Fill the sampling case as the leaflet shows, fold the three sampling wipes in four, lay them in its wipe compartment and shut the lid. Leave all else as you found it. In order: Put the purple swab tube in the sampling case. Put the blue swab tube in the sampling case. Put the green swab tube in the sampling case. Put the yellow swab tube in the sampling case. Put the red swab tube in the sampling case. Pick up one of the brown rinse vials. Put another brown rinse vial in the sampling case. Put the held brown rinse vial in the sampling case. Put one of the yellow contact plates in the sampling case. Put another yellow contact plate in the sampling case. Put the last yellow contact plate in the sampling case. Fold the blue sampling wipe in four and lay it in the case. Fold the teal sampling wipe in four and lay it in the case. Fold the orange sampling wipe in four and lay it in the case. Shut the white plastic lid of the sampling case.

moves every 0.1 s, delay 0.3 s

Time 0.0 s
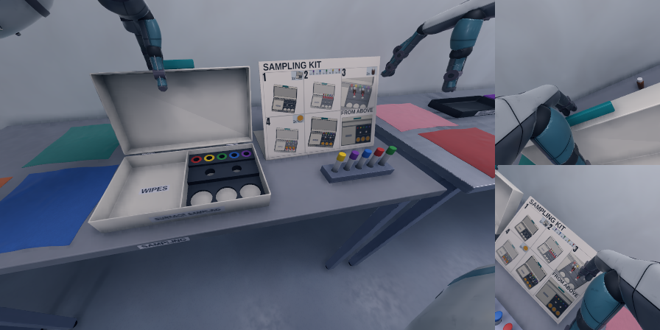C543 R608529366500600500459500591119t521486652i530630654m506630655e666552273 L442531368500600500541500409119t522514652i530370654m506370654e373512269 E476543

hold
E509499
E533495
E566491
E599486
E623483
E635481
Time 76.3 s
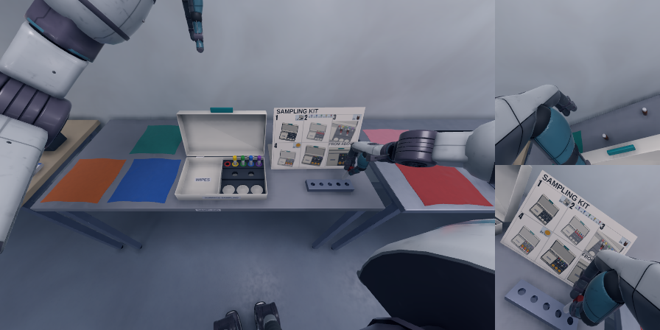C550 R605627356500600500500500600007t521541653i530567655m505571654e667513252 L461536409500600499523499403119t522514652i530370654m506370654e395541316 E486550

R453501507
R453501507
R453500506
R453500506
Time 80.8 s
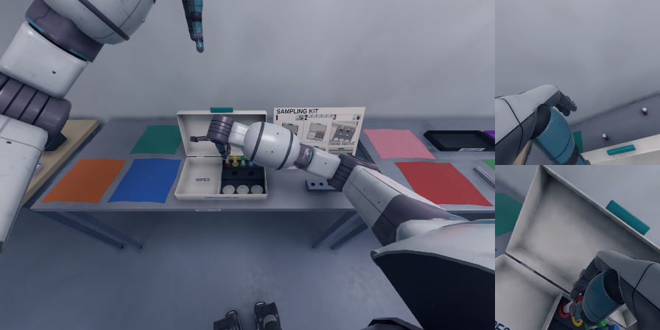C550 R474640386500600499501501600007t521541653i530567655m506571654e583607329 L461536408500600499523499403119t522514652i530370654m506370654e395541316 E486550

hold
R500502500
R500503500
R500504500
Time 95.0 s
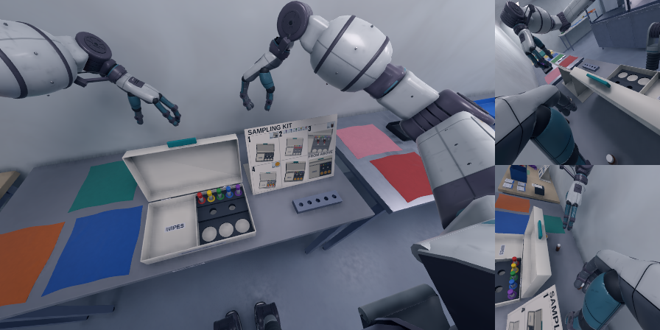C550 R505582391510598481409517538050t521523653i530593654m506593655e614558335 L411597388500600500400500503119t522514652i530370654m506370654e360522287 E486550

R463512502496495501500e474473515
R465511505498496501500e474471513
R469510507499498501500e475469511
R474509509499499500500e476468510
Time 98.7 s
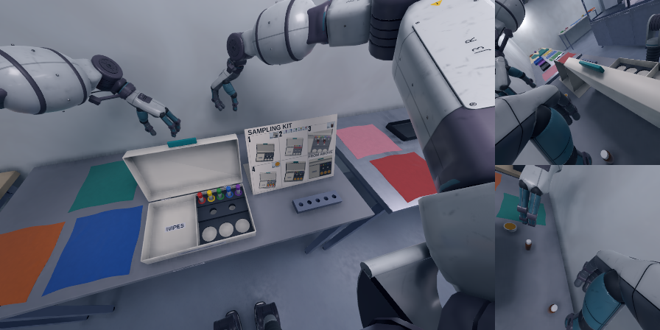C550 R476607426516598492412518544056t521520653i530596654m505596655e572515350 L410614388500600500400500503061t522483653i530401655m506401654e360531290 E486550

R500524500e498512502 L501520500t500486499i500509499m500505499e500520500
R500526499e497514503 L500521500t500499500i500501500m500501500
R500527500e497514503 L500521500t500497500i500502500m500501500
R500526500e497514503 L500520500t500504500i500496500
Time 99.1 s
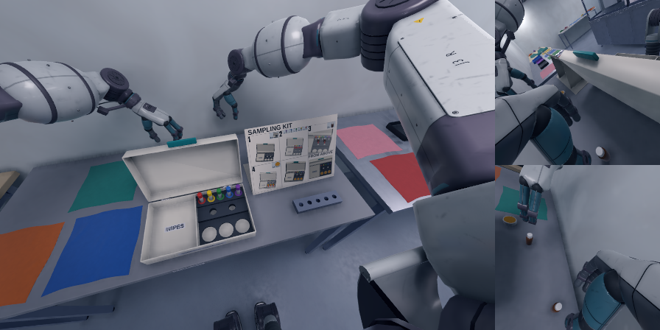C550 R476617425516598492412518544056t521520653i530596654m505596655e570520351 L411623388500600500400500503060t522483653i530403655m506402654e361537290 E486550

R500524500500499501500e497514502 L500519501
R500523500 L500518500
R500521500500500500500 L500514500
R500518499 L500512500
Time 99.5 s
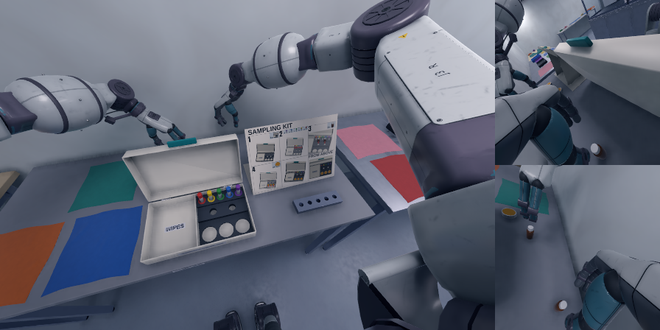C550 R476629425516598492412518544056t521520653i530596654m505596655e569526352 L411632388500600500400500503054t522479653i530405655m506403654e362543291 E486550

R499511500 L500508500
R500506500 L500504500
R500503500
hold
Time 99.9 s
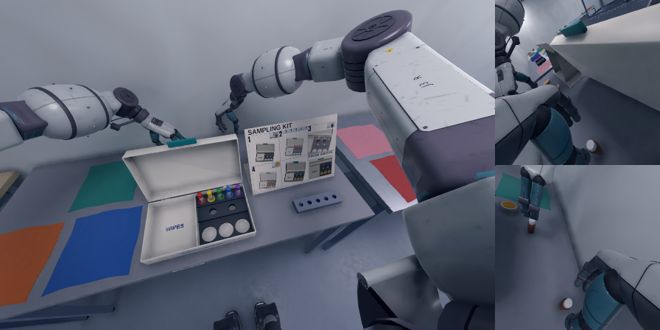C550 R476637425516598492412518544056t521520653i530596654m505596655e568532352 L411638389500600500400500503056t522480653i530404654m506403654e362546292 E486550

hold
L500501500
hold
hold
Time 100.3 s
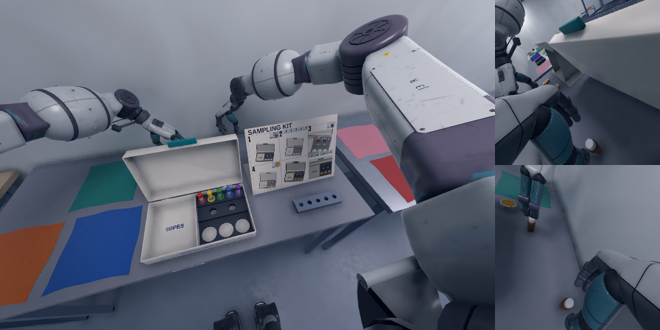C550 R476639425515598492412517544056t521520653i530596654m505596655e567532353 L411638389500600500400500503056t522480653i530404654m506403654e362546292 E486550

R500501500t500505500i500497500m500496500 L500500500t500496500i500503500m500503500
R500502500t500503500i500499500m500499500 L500502499t500495500i500505500m500505500
R500504500500500501500t500508499i500496500m500498500 L500504499
R500505500t500502500i500498500m500498500 L500505500t500493500i500504500m500502500
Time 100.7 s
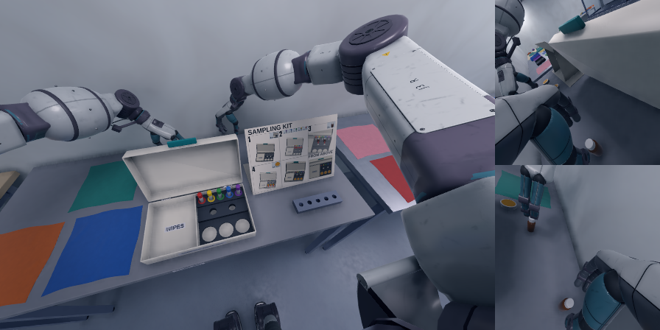C550 R476639425515598492412517544055t521521653i530596654m505596655e568532353 L411639389500600500400500503055t522480653i530404654m506404654e362546292 E486550

R500506500501500501500t500502500m500499500 L500505500t500501500i500501500
R500506500t500507499i500495499m500496499 L500506500t500498500i500502500m500501500
R500506500t500499500i500499500m500499500 L499506499t500502500i500499500
R499505500500500501500e498501500 L499506499t500501500
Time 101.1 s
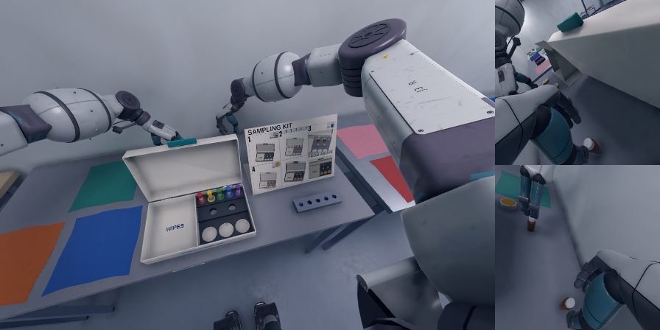C550 R476641425514599493412516544047t521526653i530593654m506593655e568534353 L411641388500600500400500503044t522473653i530409654m506408654e362547292 E486550

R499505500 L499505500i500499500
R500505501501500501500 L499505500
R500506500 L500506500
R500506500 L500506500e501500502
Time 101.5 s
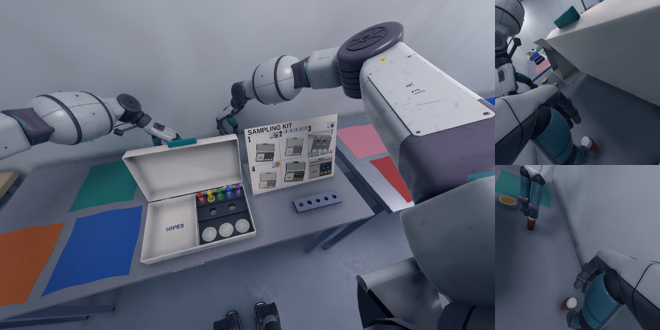C550 R476643426513599493411515544046t521525653i530591654m506592654e568535353 L411643388500600500400500503046t522475653i530409654m506409654e363549292 E486550

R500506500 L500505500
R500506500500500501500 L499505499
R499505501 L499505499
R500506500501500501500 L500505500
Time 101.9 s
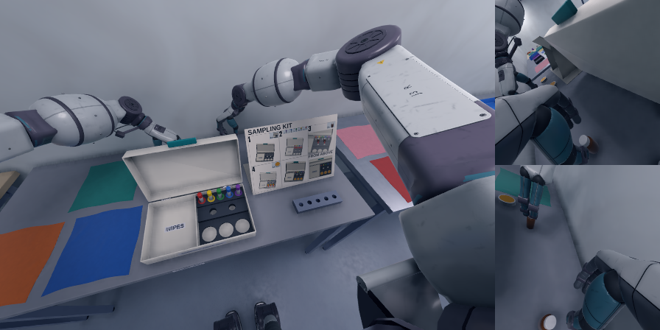C550 R476646425513599494411514544046t521525653i530591654m506592654e568537353 L410646388500600500400500502046t522475653i530409654m506409654e363550292 E486550

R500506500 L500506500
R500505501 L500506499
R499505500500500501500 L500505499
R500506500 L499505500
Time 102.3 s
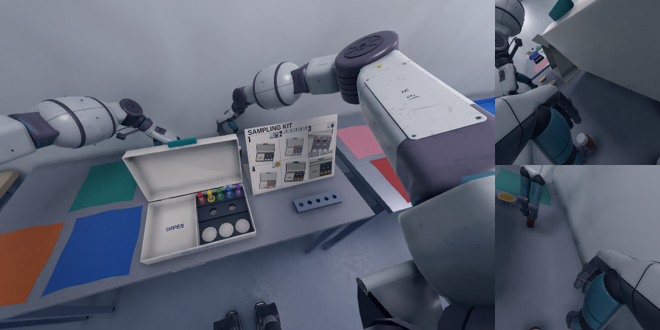C550 R476648426511599494411513544046t521525653i530591654m506592654e568539353 L410648388500600500400500503046t522475653i530409654m506409654e363551293 E486550

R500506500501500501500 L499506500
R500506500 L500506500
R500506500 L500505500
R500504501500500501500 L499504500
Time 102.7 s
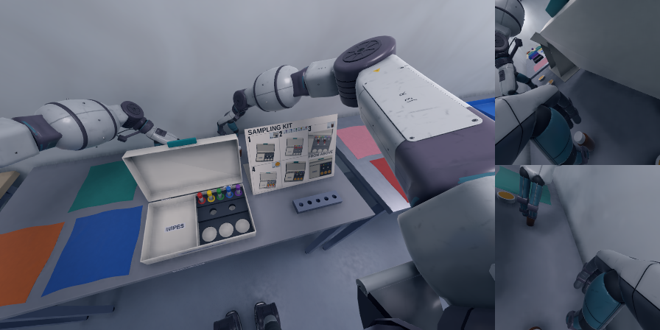C550 R475651426510599495411511544046t521525653i530591654m506592654e568541353 L410650388500600500400500503046t522475653i530409654m506409654e364553293 E486550

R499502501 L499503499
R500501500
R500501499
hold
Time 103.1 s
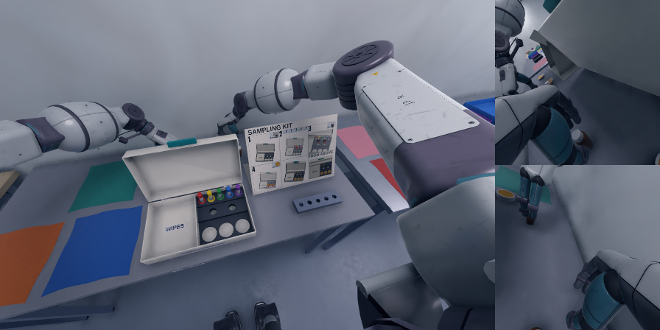C550 R475652426509599495411510544046t521525653i530591654m506592654e569543353 L410652387500600500400500503046t522475653i530409654m506409654e364554293 E486550

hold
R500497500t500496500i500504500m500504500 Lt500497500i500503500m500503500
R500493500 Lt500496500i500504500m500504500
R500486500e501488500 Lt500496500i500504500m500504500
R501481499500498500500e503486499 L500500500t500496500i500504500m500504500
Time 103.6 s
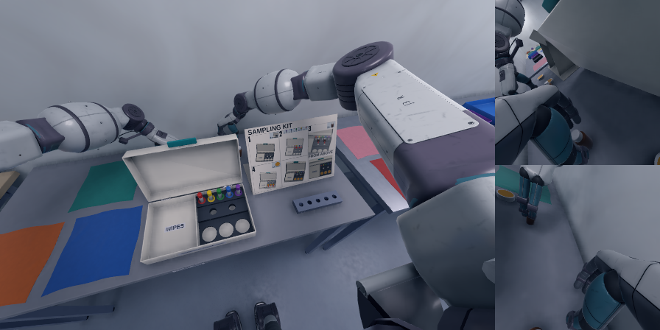C550 R475653426509599495411510544046t521525653i530591654m506592654e569543353 L410652387500600500400500503046t522475653i530409654m506409654e364554293 E486550

R502480496500493500500 Lt500497500i500504500m500504500
R505485493500488500500 Lt500497500i500504500m500504500
R506491492499485501500 Lt500497500i500504500m500504500
R506494492499484501500 Lt500496500i500504500m500504500
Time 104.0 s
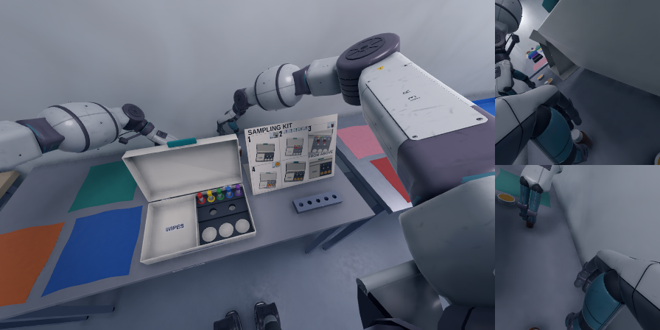C550 R475646426509599496410510542054t521521653i530595654m505595655e571538352 L410652388500600500400500503036t522471653i530414654m506414654e364554293 E486550

R506498491499484500500 Li500504500m500504500
R506499491500484500500e505510499 Lt499496500i500504500m500504500
R506500491499483500500e503509499 Lt499496500i500504500m500504500
R506499491499484501500e502509499 Lt500496500i500504500m500504500
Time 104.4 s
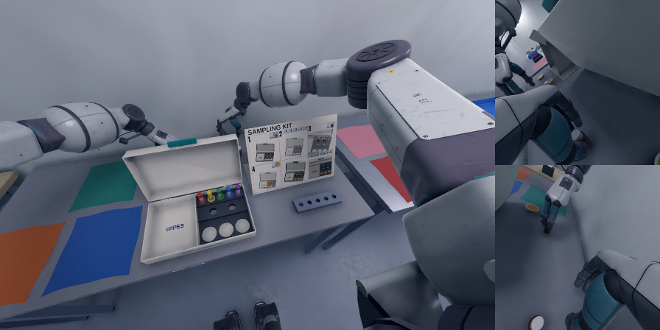C550 R478642422509600498403509520054t521521653i530595654m506596655e576543351 L410652388500600500400500503028t522467653i530419654m506419654e364554293 E486550

R506501490499484501500e502510499 Lt500496500i500504500m500504500
R506499492500484500500 Lt500496500i500505500m500504500
R506500491499484500500 Lt500496500i500505500m500505500
R505500491499484500500 Lt500501500i500505500m500505500
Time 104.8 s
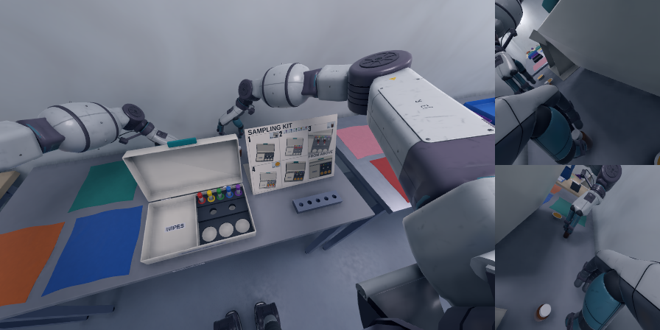C550 R481642418508600500400508496054t521521653i530595654m506596655e578547351 L410652388500600500400500503019t521463653i529423654m506424654e364554293 E486550

R505500491499484500500 Lt500497499i500502499m500500499
R505500491499484500500 Lt501490497i500504498m500501499
R506500491499484500500e495501501 Lt502483495i500507497m500502498
R507500491500484500500 Lt502483495i500509497m500504498
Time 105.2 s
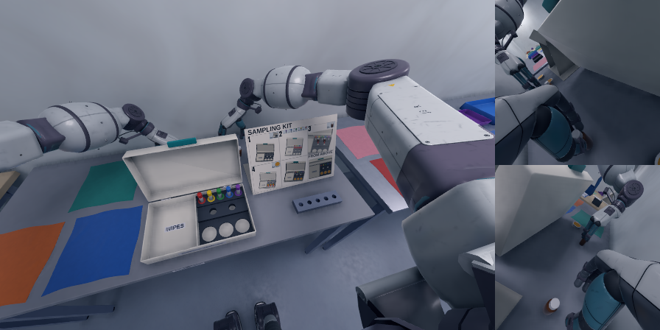C550 R483642414507600503405508471054t521521653i530595654m506596655e578551351 L410652388500600500400500503014t521462654i530428655m506428655e364554293 E486550

R506499492500484500500 Li500510497m500505498
R506500491499484499500 Lt501486496
R505500492499486499500
R504500494499489500500
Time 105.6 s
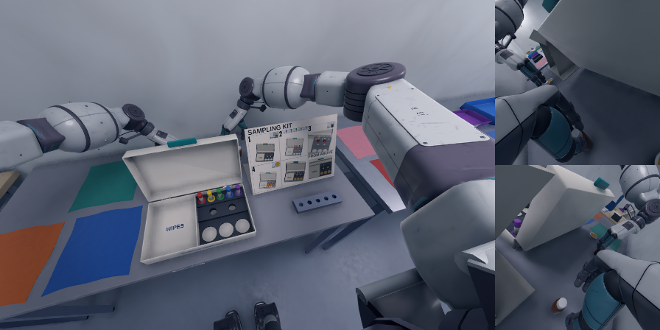C550 R486642410506600505414507449054t521521653i530595654m506596655e577551351 L410652388500600500400500503011t522458652i530427654m506427654e364554293 E486550

R503500496500493500500
R502499498500496500500
hold
hold
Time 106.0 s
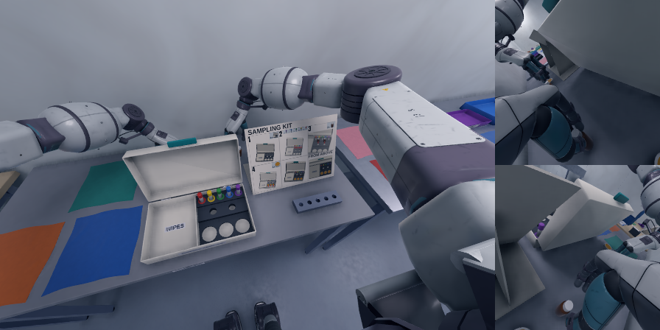C550 R488642407505600505426507433054t521521653i530595654m506596655e576553351 L410652388500600500400500503010t522458652i530428654m506427654e364554293 E486550

hold
Re496491502
Re493483503
Re492479503
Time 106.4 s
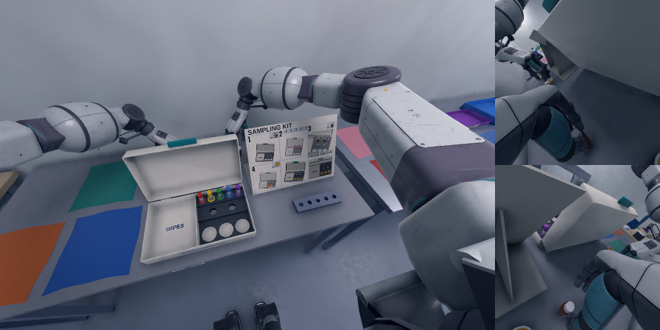C550 R488642407505600505428507431054t521521653i530595654m506596655e576553351 L410652388500600500400500503010t522458652i530428654m506427654e364554293 E486550

R500501499500499500500e491479503
Re490480503
R501500500e490480502
Re489480502
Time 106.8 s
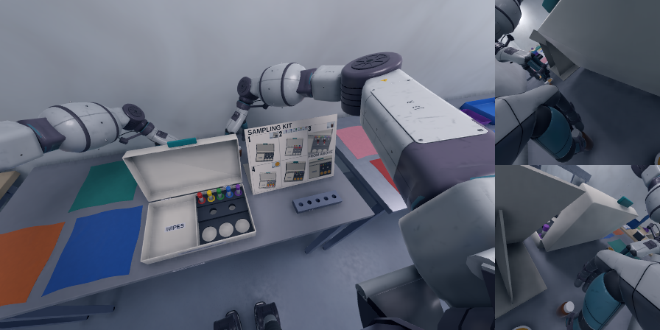C550 R488642407505600505428507431054t521521653i530595654m506596655e572544352 L410652388500600500400500503010t522458652i530428654m506427654e364554293 E486550

R501499501
hold
Re497497500
hold
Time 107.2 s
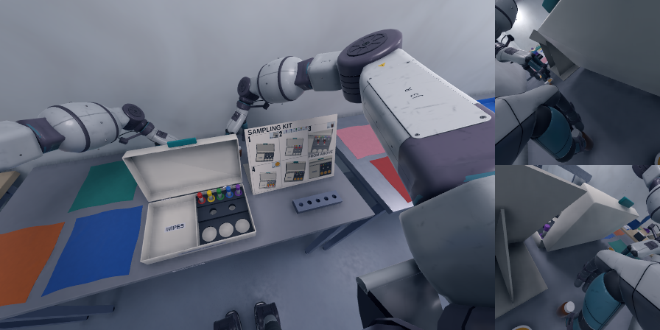C550 R488642407505600505428507431054t521521653i530595654m506596655e569537353 L410652388500600500400500503010t522458652i530428654m506427654e364554293 E486550

hold
hold
R500502500t500503500i500497500m500496500
R500503500i500499500m500499500e502505500 Lm501506497
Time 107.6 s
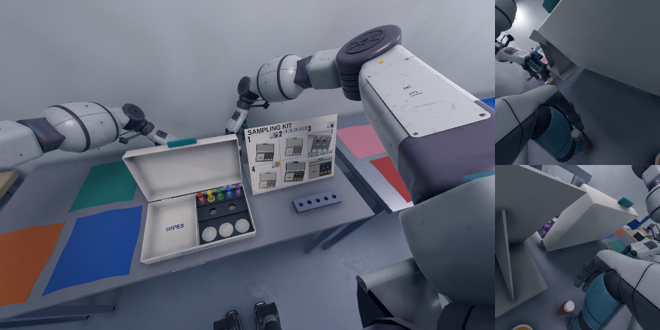C550 R488642407505600505428507431054t521521653i530595654m506596655e568536353 L410652388500600500400500503010t521458652i530428654m506427654e364554293 E486550

R500504500t501508499i500496499m500498499e502508500
R500505500t500502500i500498500m500498500e501508501
R499505501500501499500t500502500i500498500m500498500e500506500
R499506500t500507499i500495500m500496500e500507500
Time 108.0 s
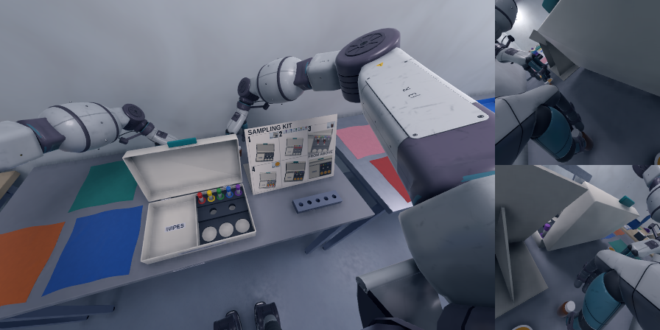C550 R488643407505600505428507431048t521525653i530593654m506594654e568538353 L410652388500600500400500503010t522458652i530428654m506427654e364554293 E486550

R499505500500500500500t500499500i500501500m501500500
R500506500i500501500m501500500
R500506500m500501500
R500505501e502508500
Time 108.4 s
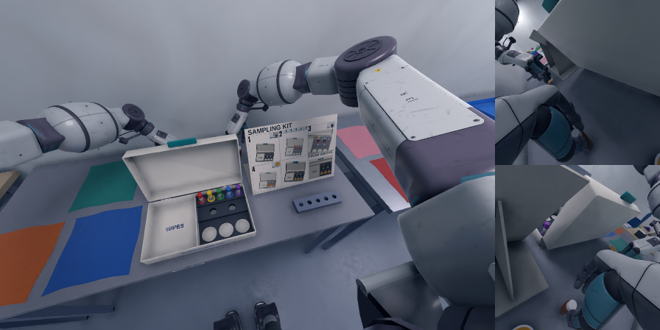C550 R488645407505600505428507431040t522530652i530589654m506590654e569541353 L410652388500600500400500503010t522459652i530428654m506427654e364554293 E486550

R500506501e502510500
R500507500e501509500
R499505501e501507499
R499505500e500507499
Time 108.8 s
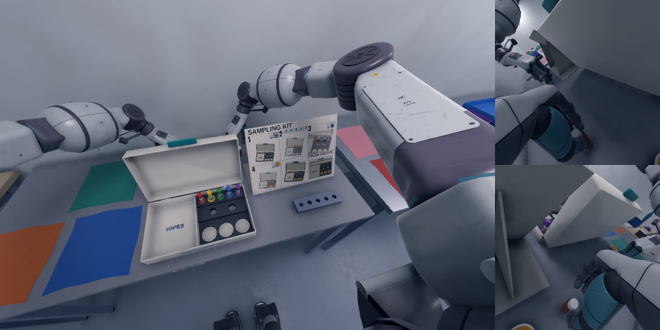C550 R488648407505600505428507431046t521525653i530592654m506591654e569544353 L410652387500600500400500503010t522459652i530428654m506427654e364554293 E486550

R500506499e500507499
R500505500e500506500
R500506500e500506500
R500506500e500507500
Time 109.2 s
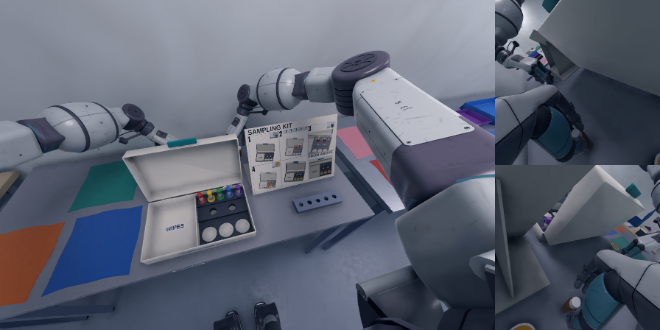C550 R488650407505600505428507431046t521525653i530592654m506591654e569548353 L410652388500600500400500503010t522459652i530428654m506427654e364554293 E486550

R500504501e501508499
R500503500e501507499
R500502500
hold
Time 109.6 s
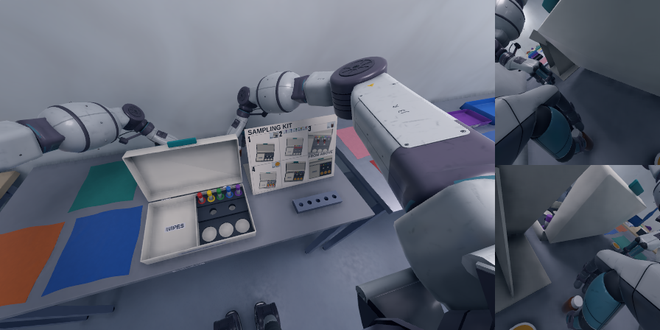C550 R488652407505600505428507431046t521525653i530592654m506591654e569551352 L410652388500600500400500503010t522459652i530428654m506427654e364554293 E486550

hold
hold
R499500499t500503500i500498500m500497500
Rt500505500i500496500m500496500
R499500499m500496500
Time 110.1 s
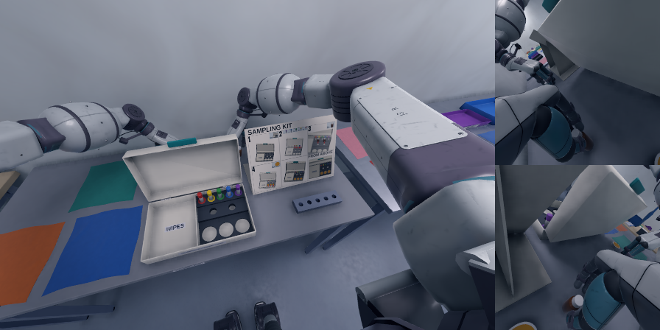C550 R488653407505600505428507431046t521525653i530592654m506591654e569552352 L410652388500600500400500503010t522459652i530428654m506427654e364554293 E486550

Rt500504500i500496500m500496500
Rt500503500i500496500m500496500
Rm500496500
Rt500503500i500496500m500496500
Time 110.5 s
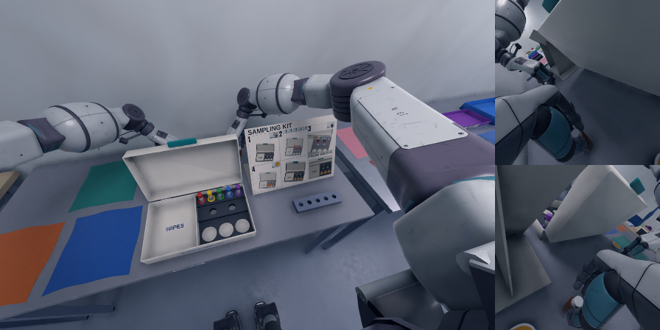C550 R487653407505600505428507431037t522530653i530588654m506587654e569551352 L410652388500600500400500503010t522459652i530428654m506427654e364554293 E486550

Rt500503500i500496500m500496500
Rt500503500m500496500
Rt500503500i500496500m500496500
Rt499503500i500496500m500496500
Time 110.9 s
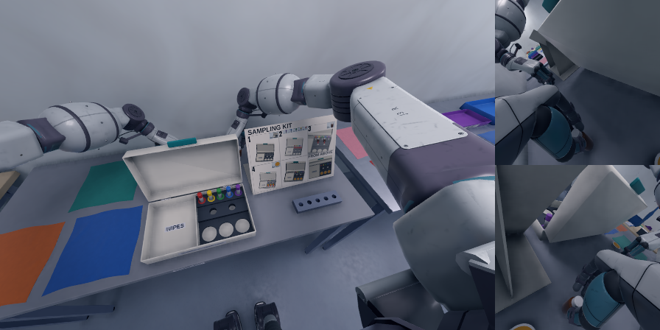C550 R487653407505600505428507431029t522533653i530583654m506582654e569551352 L410652388500600500400500503010t522459652i530428654m506427654e364554293 E486550

Rt499503500m500496500
Rt500504500i500496500m500495500
Rt500504500i500496500m500495500 Lt502487496i499510496
Rt500504500i500496500m500495500
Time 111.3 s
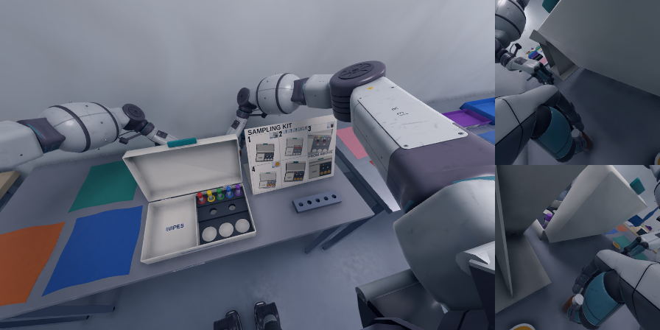C550 R487653407505600505428507431021t521536653i530578654m506577654e569551352 L410652388500600500400500503010t522459652i530428654m506427654e364554293 E486550

Rt500499500i500496500m500495500
Rt500502500i500499500m500499500
Rt501509498i500496499m500499499
Rt501517495i500493497m500498498
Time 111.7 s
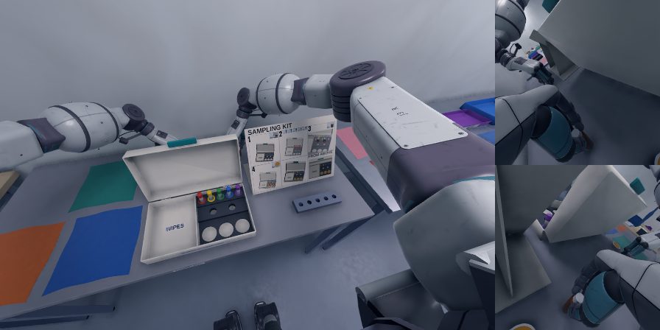C550 R487653407505600505428507431015t521538653i530575655m506572655e569551352 L410652388500600500400500503010t522459653i530429654m506427654e364554293 E486550

Rt501517495i500491497m500496498
Rt501514496m500494498
R500496501t501510498i499493498 L500498500
R500491501 L500495500
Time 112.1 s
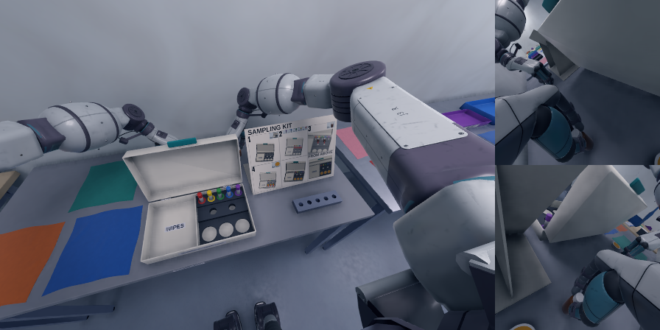C550 R487653407505600505428507431012t522541653i530574654m505573655e569551352 L410652388500600500400500503010t522459653i530429654m506427654e364554293 E486550

R500482500t501510497m501495498 L500490500
R500475500t501511497i500493498 L500486500e498490500
R500466500e506479501 L500481500e497487499
R500462499e506476500 L501477500e496486498
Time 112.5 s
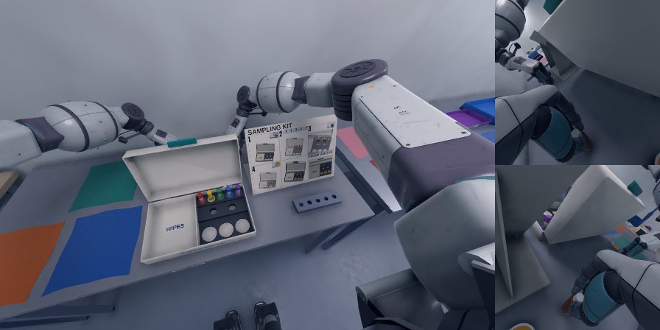C550 R487649407505600505428507431012t522541653i530574654m505572655e570549352 L410650388500600500400500503010t522459653i530429654m506427654e364553292 E486550

R500458500t501512496i499492497m501494497e506476499 L500472500e496485497
R500459500e506478499 L499468500e495483496
R500458500t501513496i499491497e505478499 L500466500e495482496
R500459500m500494497e504479498 L500466500e496483496
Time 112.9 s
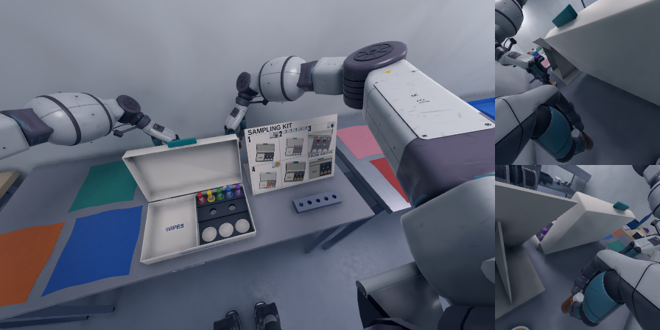C550 R487633407505600505428507431012t522541653i530574654m506572655e574539352 L410640388500600500400500503010t522459653i530429654m506427654e362547291 E486550

R499458501e503478498 L500464501e497482496
R500458501t501514496e502479498 L500464501e497482497
R500460500499501499500e502481498 L500466500e498483497
R500458500m501494497e502480497 L500465500e498483497
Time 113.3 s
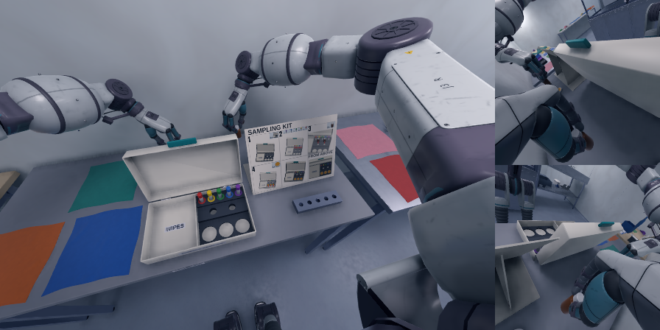C550 R487614407505600505428507431012t522541653i530574654m505572655e576529351 L410625388500600500400500503010t522459653i530429654m506427654e360539289 E486550

R499457501e501479496 L500463501e499483497
R500458500e500481496 L500465500e500484497
R500459497e502481496 L500466500e500485498
R499460494500502500500e506479494 L500464501e500484498
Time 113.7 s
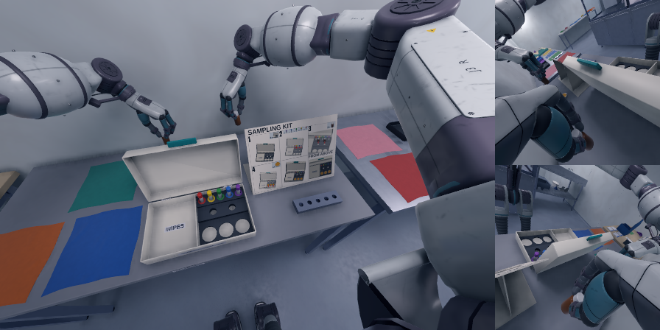C550 R487596407506600505427507432012t522541653i530574654m506572655e577520349 L410609388500600500400500503010t522459653i530429654m506427654e359531288 E486550

R499467483500504500500t501515496i500490497m501493497e514480492 L500465500e501485498
R499471474500506500500e522480489 L500464500e501484498
R499481465500507500500e527482488 L501464498499499500500e501484496
R500493460499509500500m500492496e529487487 L502467494499499500500e498485494
